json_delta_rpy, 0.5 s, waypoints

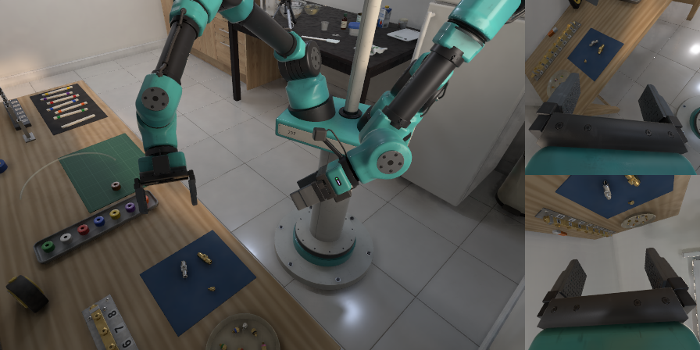R 793 -153 160, 57 55 -60, -70 71 -1, 94. L 624 80 162, 46 -71 -53, -86 -22 -45, 94. Camera 1097 255 651, -65 -38 -66, -50 87 0

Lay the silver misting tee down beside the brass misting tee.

{"done": true}
